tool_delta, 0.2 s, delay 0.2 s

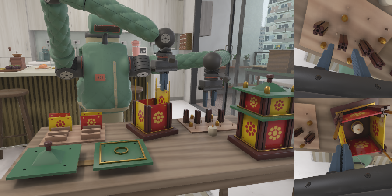R 74 156 911, 0 100 4, -87 2 -49, 2. L 309 254 1003, 0 100 0, -91 0 -41, 39. Camera 1115, 0 22 98, 100 -1 0

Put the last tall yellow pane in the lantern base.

R501501550500500500498 L500500500
